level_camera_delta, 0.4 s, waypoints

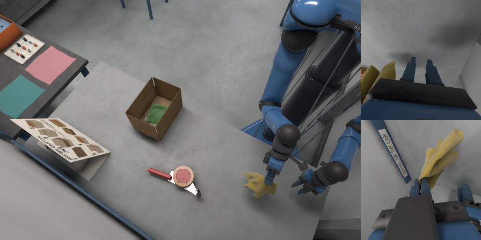R 310 948 173, -17 80 -58, 49 58 65, 8. L 491 1110 167, -29 95 -12, 63 9 -77, 28. Base. Camera 1239, -4 90 43, 100 5 0

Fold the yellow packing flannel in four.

R500500500500500500496 B500500500
